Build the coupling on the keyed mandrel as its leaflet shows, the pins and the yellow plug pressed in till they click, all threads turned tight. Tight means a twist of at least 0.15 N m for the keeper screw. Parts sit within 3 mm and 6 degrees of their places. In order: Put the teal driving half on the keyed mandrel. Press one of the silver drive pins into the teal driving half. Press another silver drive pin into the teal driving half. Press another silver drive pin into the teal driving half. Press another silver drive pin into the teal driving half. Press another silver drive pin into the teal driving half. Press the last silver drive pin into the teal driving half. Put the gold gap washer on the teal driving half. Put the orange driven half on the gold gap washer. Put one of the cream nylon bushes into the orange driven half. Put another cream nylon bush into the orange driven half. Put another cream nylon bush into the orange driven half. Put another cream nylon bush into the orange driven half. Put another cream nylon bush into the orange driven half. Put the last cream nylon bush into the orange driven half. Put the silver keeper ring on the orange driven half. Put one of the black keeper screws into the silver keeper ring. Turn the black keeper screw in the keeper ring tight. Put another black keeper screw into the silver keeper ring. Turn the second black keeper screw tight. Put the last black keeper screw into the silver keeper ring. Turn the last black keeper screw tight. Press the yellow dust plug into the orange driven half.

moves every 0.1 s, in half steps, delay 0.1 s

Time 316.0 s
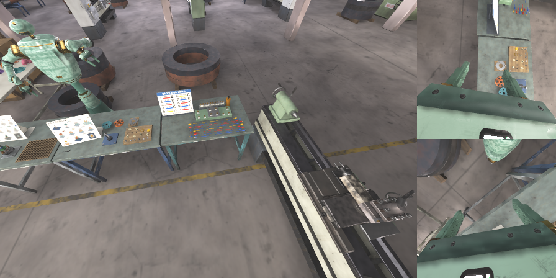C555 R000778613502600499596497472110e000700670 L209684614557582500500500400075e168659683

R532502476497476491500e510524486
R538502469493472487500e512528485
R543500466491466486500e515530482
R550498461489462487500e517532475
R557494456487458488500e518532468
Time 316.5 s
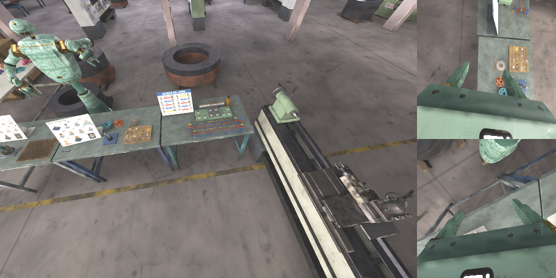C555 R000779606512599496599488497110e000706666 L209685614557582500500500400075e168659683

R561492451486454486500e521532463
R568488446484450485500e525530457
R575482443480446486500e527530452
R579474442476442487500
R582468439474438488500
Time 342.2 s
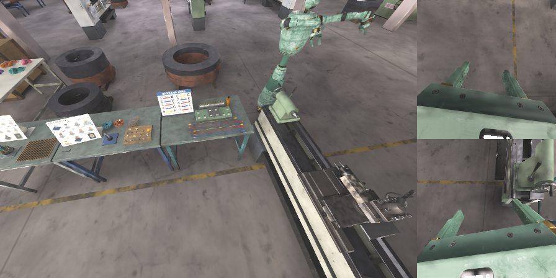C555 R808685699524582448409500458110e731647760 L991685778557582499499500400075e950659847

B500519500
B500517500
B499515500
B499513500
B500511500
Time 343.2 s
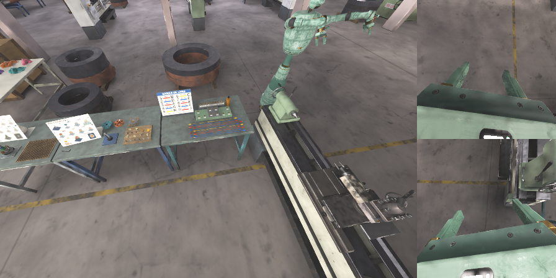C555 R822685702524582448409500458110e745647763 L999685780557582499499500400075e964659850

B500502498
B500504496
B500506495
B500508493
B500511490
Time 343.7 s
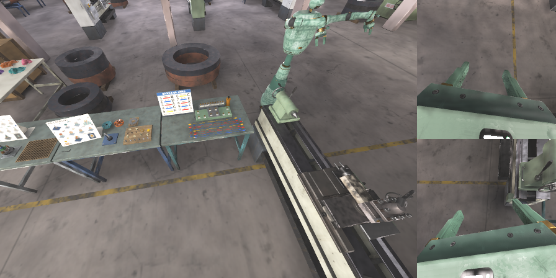C555 R822685702524582448409500459110e746647764 L999684779557582499499500400075e966659849

B500513488
B500515486
B500518484
B500520482
B501522480
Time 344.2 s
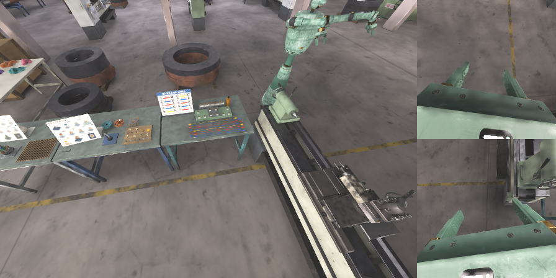C555 R823685704521582447407500463110e749647769 L999684772557582496494500400075e973659843

B501524478
B500526477
B500528475
B501530473
B501532471
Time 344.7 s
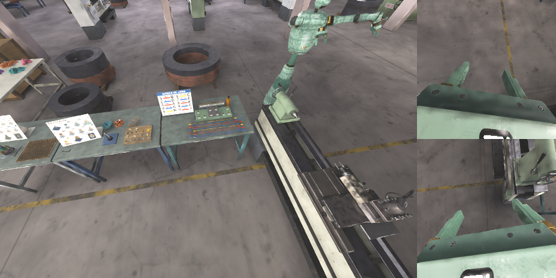C555 R824685707516582445404500472110e758647780 L999684757557582491484500401075e988659830

B501534469
B501536468
B501538467
B501539465
B501540463
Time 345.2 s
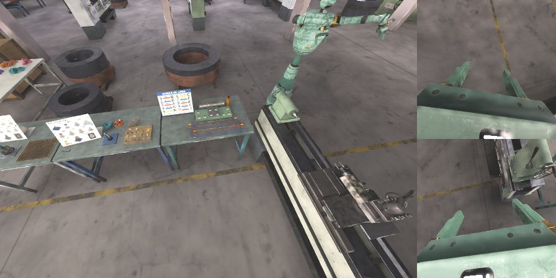C555 R826685710510582443402500482110e767647789 L999685739555582485474500403075e999659817

B502541462
B502543462
B501545460
B501546459
B502547458
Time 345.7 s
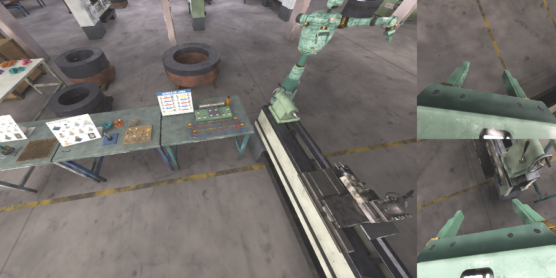C555 R828685714502582443400500497110e781647800 L999684715553582477460500408075e999659794

B502548457
B502548457
B502549456
B502550455
B502551454
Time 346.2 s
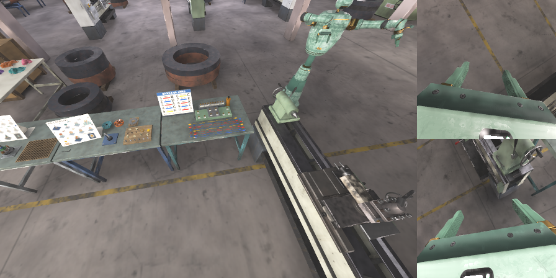C555 R833685718492582443401500513110e800647810 L999684687548582469446500416075e999659767

B502551454
B502551454
B502552454
B503552453
B503552453
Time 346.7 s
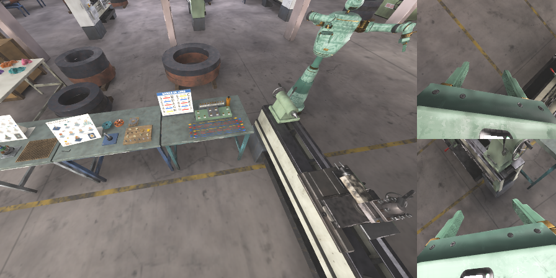C555 R837685721483582445405500530110e821647818 L999684657542582461432500426075e999659735

B502552453
B502552453
B502552454
B502551454
B502550454
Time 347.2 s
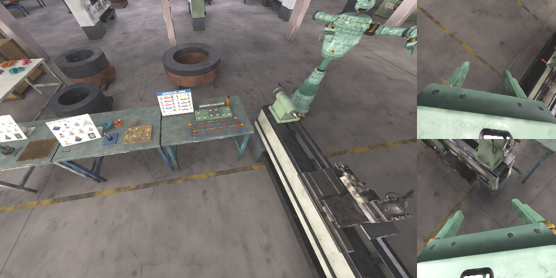C555 R843685724473582449411500546110e844647822 L999684627535582454420500439075e999659701

B502550455
B502550456
B502549456
B502548457
B502547458
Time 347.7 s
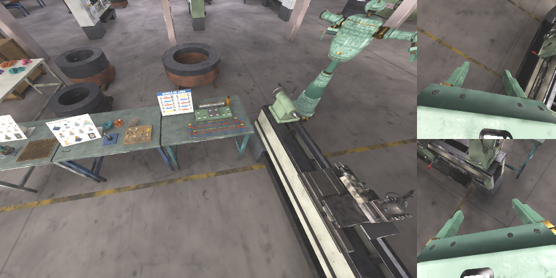C555 R848685725465582454420500561110e866647822 L999685601526582449411500454075e999659669

B502546459
B502544460
B501543461
B501542462
B501541463
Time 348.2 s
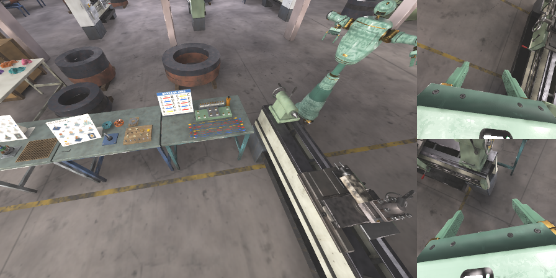C555 R853685726458582460431500572110e885647819 L987685579518582446405500468075e999659640

B501539465
B502538466
B502536468
B501534469
B500532471
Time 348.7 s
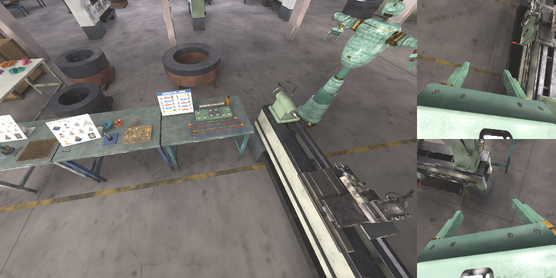C555 R858685726454582466441500581110e902647813 L971685562511582444402500481075e999659616

B500531472
B501529474
B501527476
B501525478
B500522480
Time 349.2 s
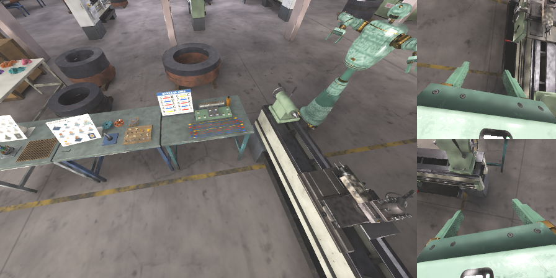C555 R861685725450582471449500586110e914647808 L957685551505582443400500491075e999659598

B500520482
B500518484
B500516485
B500514487
B501512490
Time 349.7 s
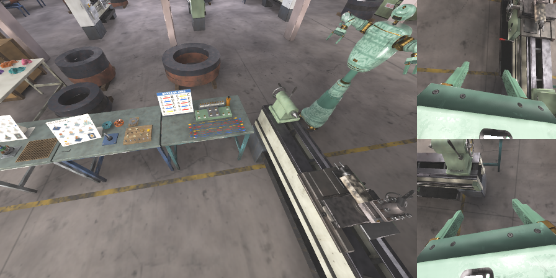C555 R863685725449582474455500589110e922647804 L947685545501582443400500497075e999659587

B501509492
B500507494
B500504496
hold
hold
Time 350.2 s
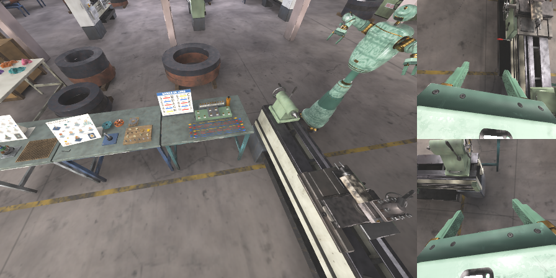C555 R864685724448582476458500591110e925647802 L943685542500582443400500500075e999659583

hold
hold
hold
hold
hold
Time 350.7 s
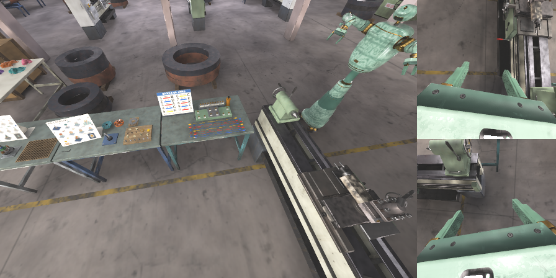C555 R864685724448582476458500591110e925647802 L943685542500582443400500500075e999659583

hold
hold
hold
B500502500
B500504500
B500505500
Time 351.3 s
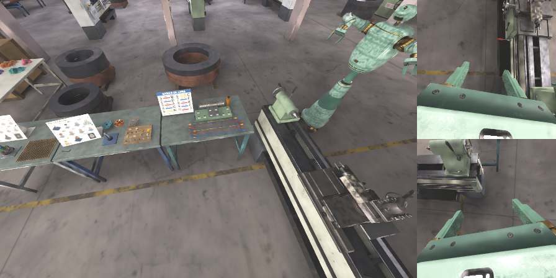C555 R864685725448582476458500591110e925647802 L943684542500582443400500500075e999659582

B500506500
B500508500
B500510500
B500512500
B500513500
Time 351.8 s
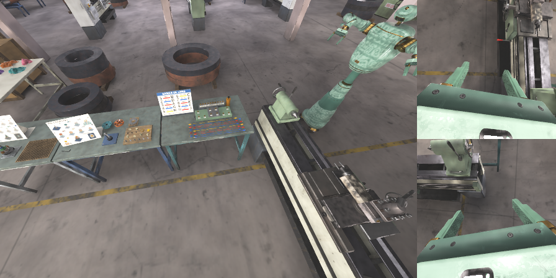C555 R865685720448582476458500591110e925647797 L944684538500582443400500500075e999659577

B500514500
B500516500
B500518500
B500519500
B500521500
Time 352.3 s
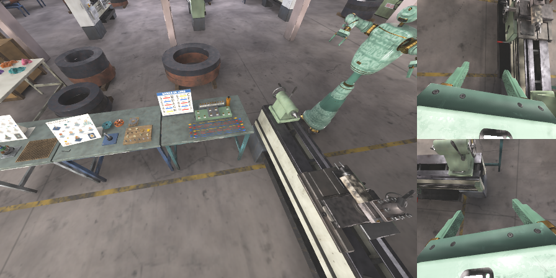C555 R866685713448582476458500591110e927647790 L945684531500582443400500500075e999659571

B500522500
B500523499
B500525499
B499527500
B499528500
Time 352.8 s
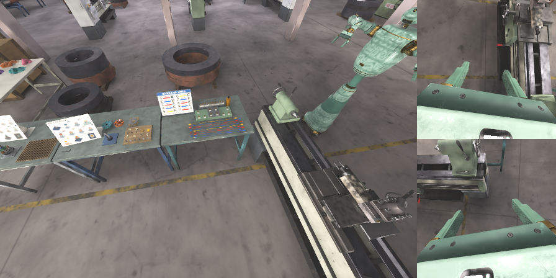C555 R868685701448582476458500591110e929647778 L947684519499582443400500500075e999659559

B500529500
B500531500
B500532500
B500533500
B500534500
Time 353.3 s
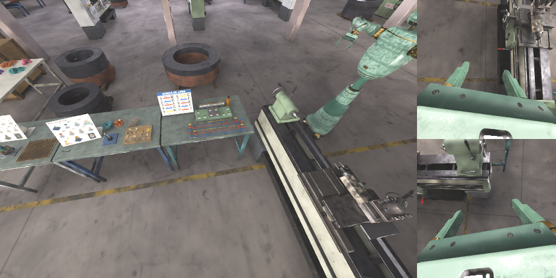C555 R871685685448582476458500591110e932647762 L950685503499582443400500500075e999659543

B500536500
B500537500
B500538499
B500539499
B500540500
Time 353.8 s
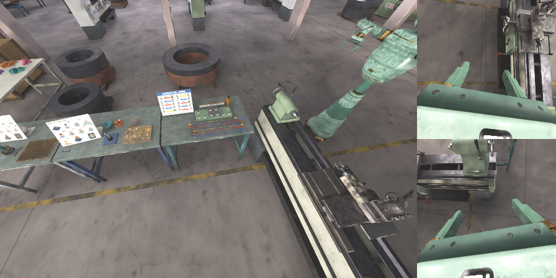C555 R875685664448582476458500591110e936647739 L953685481499582443400500501075e999659519

B499541500
B499542500
B500543500
B500544500
B500545500
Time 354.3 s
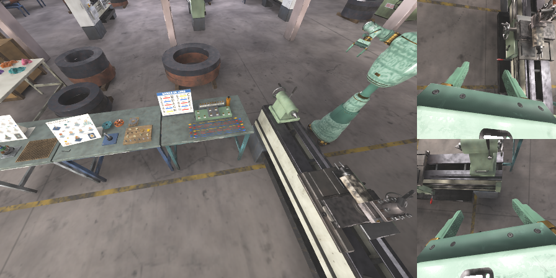C555 R879685644448582476458500591110e939647721 L957684462499582443400500501075e999659501

B500546500
B500547499
B500547499
B500548500
B499548500
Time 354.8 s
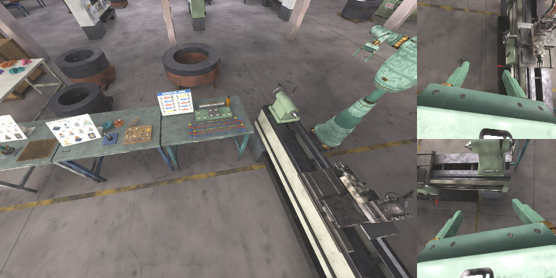C555 R883685619448582476458500591110e944647697 L961685437499582443400500501075e999659477

B499549500
B500550500
B500551500
B500551499
B500551499
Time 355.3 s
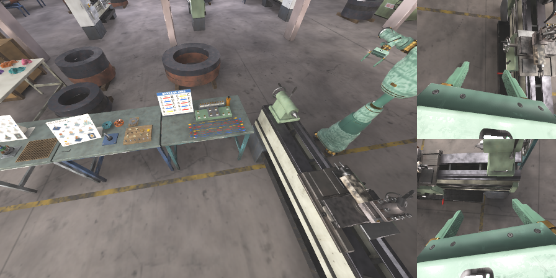C555 R888685593448582476458500591110e949647670 L966684411499582443400500501075e999659450

B500551500
B500551500
B500552500
B499553500
B499553500
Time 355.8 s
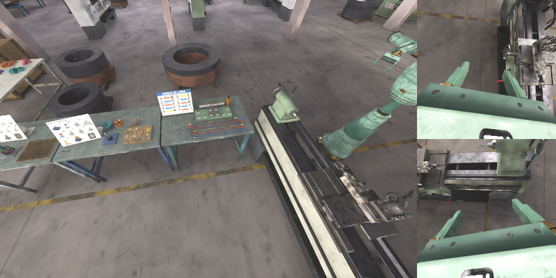C555 R892685566448582476458500591110e953647643 L970684384499582443400500501075e999659423

B500553499
B500552499
B500552500
B500553500
B500553500
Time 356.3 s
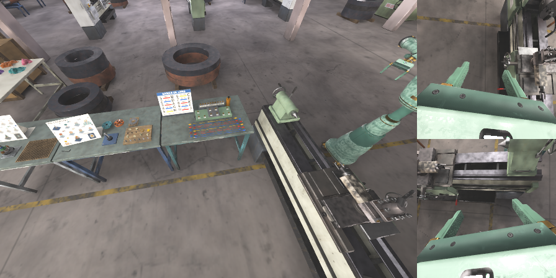C555 R898685535448582476458500591110e960647609 L975684353499582443400500501075e999659389

B500552500
B499552500
B499552499
B500552499
B500552500
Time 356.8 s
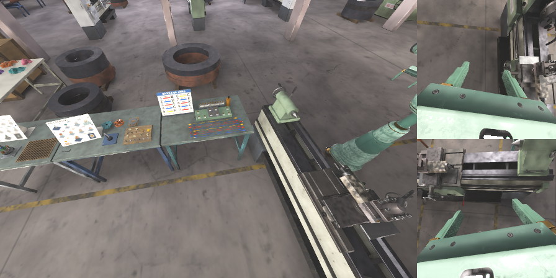C555 R902685510448582476459500591110e964647587 L980685327499582443400500501075e999659367

B500551500
B500550500
B500550500
B500550500
B500549499
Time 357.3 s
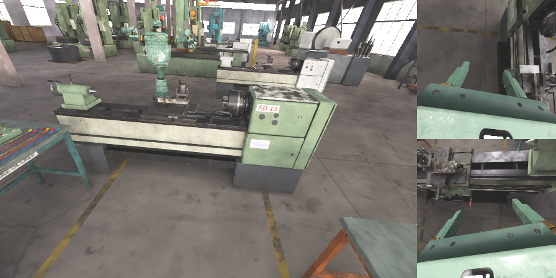C532 R266562887510582443402500482110e209524965 L462561917555582485474500403075e444536994

B499548499
B499548500
B500547500
B500546500
B500545500
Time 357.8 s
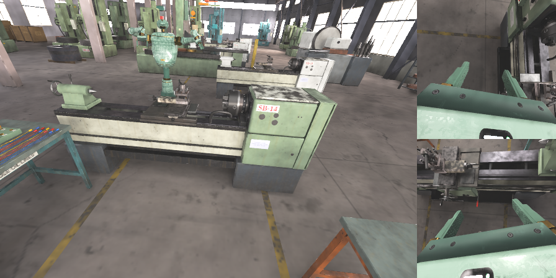C532 R289562885510582443402500482110e230524964 L486561915555582485474500403075e464536992

B500545500
B500544500
B500543499
B500542499
B499541500
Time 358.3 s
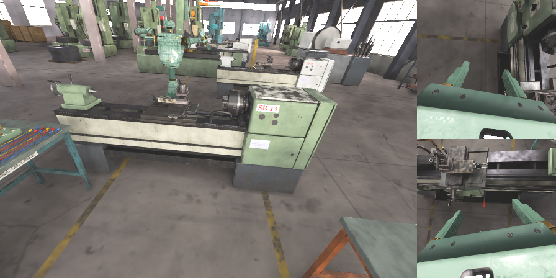C532 R313562883510582443402500482110e254524962 L510561913555582485474500403075e488536990

B499540500
B500539500
B500538500
B500536500
B500535500
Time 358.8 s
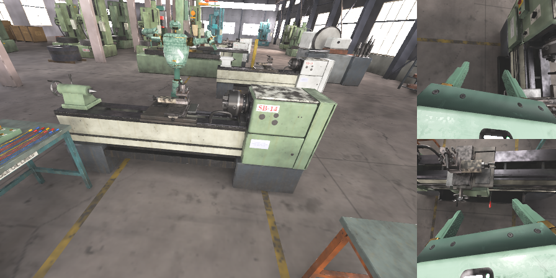C532 R335562882510582443402500482110e275524960 L531561911555582485474500403075e510536988

B500534500
B500533500
B500532500
B500530499
B500528499
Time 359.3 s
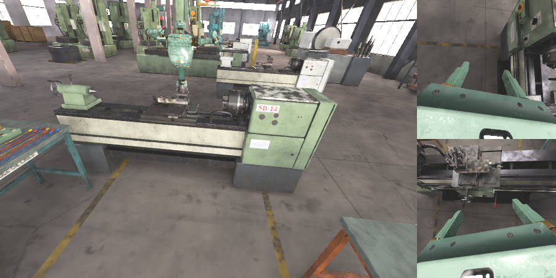C532 R353562880510582443402500482110e294524959 L549561910555582485474500403075e528536987

B500527500
B500526500
B499525500
B499524500
B500522500
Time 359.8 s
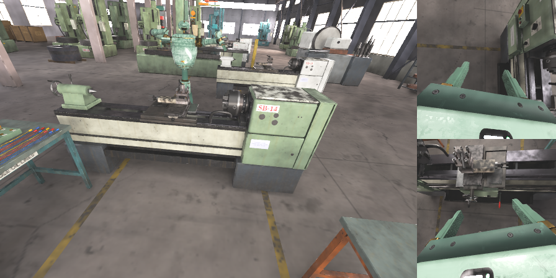C532 R367562879510582443402500483110e308524958 L563561908555582485474500403075e542536986

B500520500
B500519500
B500517500
B500515500
B500514500
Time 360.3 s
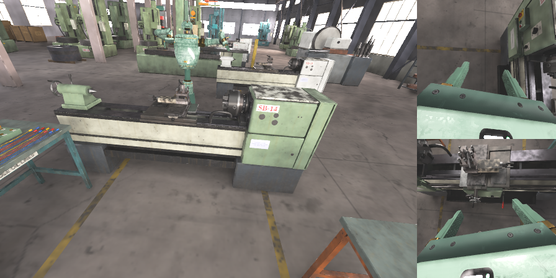C532 R378562878510582443402500483110e319524957 L574561907555582485474500403075e553536985

B500513500
B500511500
B500509500
B500508500
B500507500
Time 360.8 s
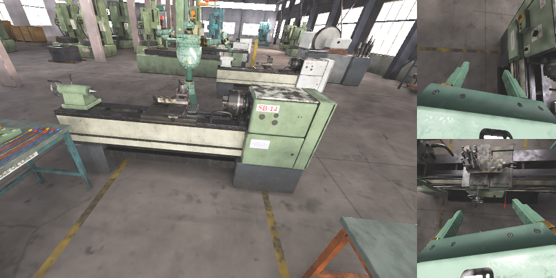C532 R384562878510582443402500483110e325524956 L581561907555582485474500403075e559536984

B500505500
hold
hold
B500501500
B500502500
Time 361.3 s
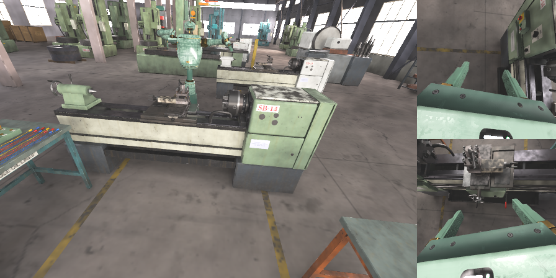C532 R387562878510582443402500483110e327524956 L583561907555582485474500403075e562536984

B500504500
B500505500
B500507500
B500508500
B500510500
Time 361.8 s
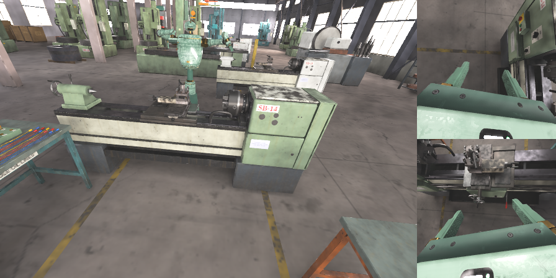C532 R389562877510582443402500483110e330524956 L585561907555582485474500403075e564536984

B500512500
B500513500
B500514500
B500516500
B500518500
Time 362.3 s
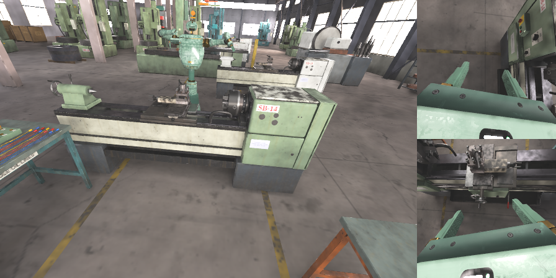C532 R396562877510582443402500483110e338524955 L592561906555582485474500403075e572536983

B500520500
B500521500
B500522500
B500524500
B500525500
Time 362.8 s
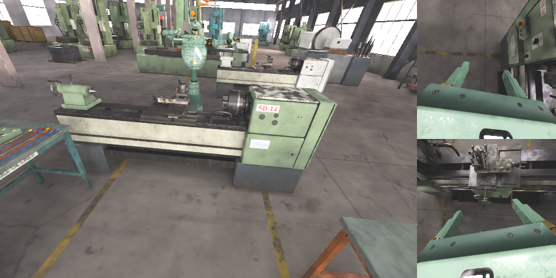C532 R406562876510582443402500483110e347524954 L602561905555582485474500403075e581536982

B499527500
B499528500
B500529500
B500531501
B500532501
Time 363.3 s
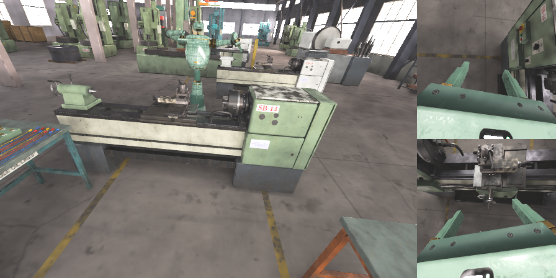C532 R420562875510582443402500483110e361524953 L617561904555582485474500403075e596536981

B500533500
B500535500
B500536500
B500537500
B500538500
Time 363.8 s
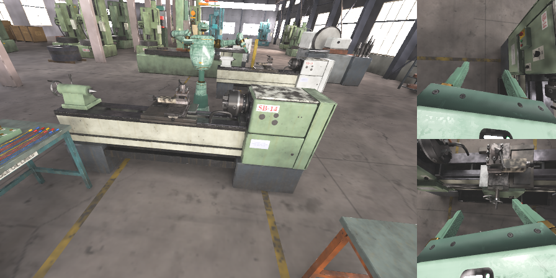C532 R439562873510582443402500482110e380524952 L635561903555582485474500403075e614536980

B500539500
B499540500
B499541501
B500542501
B500544500
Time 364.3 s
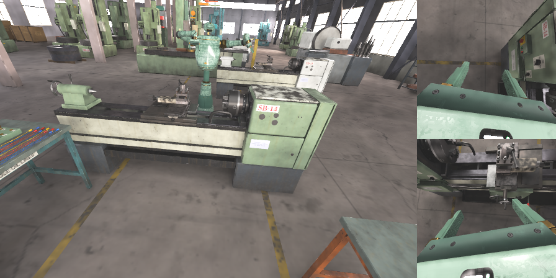C532 R460562872510582443402500482110e401524950 L657561901555582485474500403075e635536979

B500545500
B500545500
B500545500
B500547500
B499548501
